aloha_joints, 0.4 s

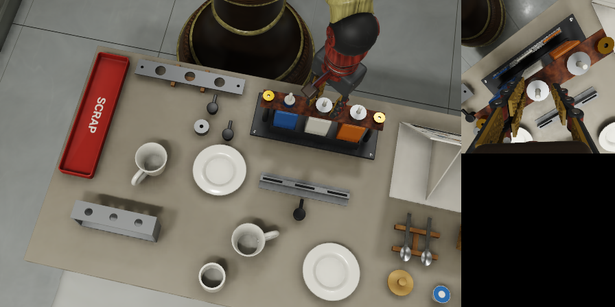R joints -49 25 27 85 0 43 -121, 429 465 158, 0 0 -100, 17 98 0, 43. Torso joints 255. Camera 965 582 1221, -29 -19 -94, -57 82 0
[-0.860, 0.438, 0.466, 1.492, 0.004, 0.743, -2.109, 0.32, 0.255]

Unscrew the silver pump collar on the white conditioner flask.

[-0.862, 0.431, 0.472, 1.494, -0.002, 0.735, -1.188, 0.32, 0.255]
